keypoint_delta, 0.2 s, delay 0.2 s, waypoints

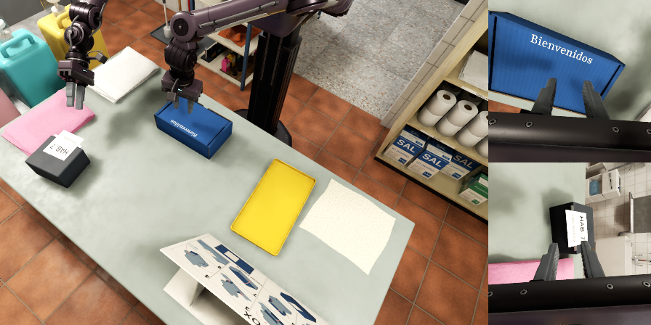R -462 763 658, 0 50 -87, -21 -85 -49, 30. L -126 751 663, -5 100 6, -96 -6 28, 36. Base. Camera 1749, 8 85 53, 100 -9 0

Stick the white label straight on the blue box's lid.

R499500499502501502503501501 L481494493520504502507496474 B500501500
